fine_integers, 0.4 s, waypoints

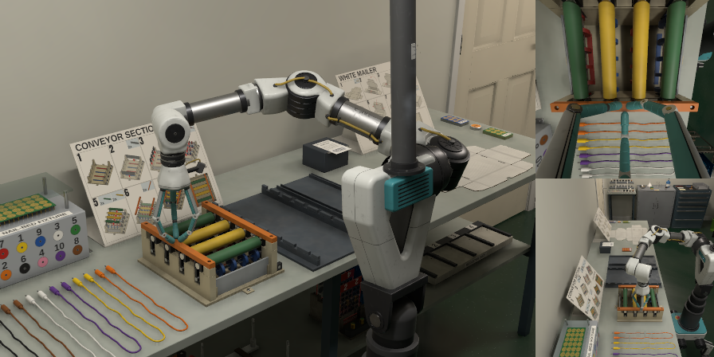R 501 253 121, 0 0 -100, -87 50 0, 10, tips 0 -13 198, 9 5 197, -11 6 198. Base. Camera -959 1252 1033, 69 -61 -39, -66 -75 1
50076,25306,12137,15695,-27205,0,1028,0,-1256,19754,854,462,19741,-1064,627,19770,0,0,0

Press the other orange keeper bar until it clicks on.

50118,24896,12608,15703,-27200,22,4341,0,-2667,19955,2468,1458,20015,-2131,1224,19956,42,-11,-1
